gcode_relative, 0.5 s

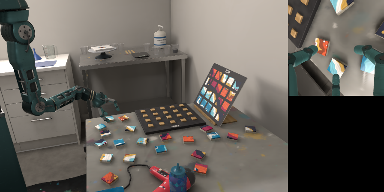R 481 20 70, 44 -18 -88, -81 33 -48, 89, tips 0 -53 152, 46 26 152, -45 26 152. Base. Camera -136 -1174 705, 55 75 -37, 79 -61 -6

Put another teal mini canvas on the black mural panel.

G91 G1 X-70.7 Y-113.8 Z-0.6 A2.7 B6.8 C-18.5 S88.9
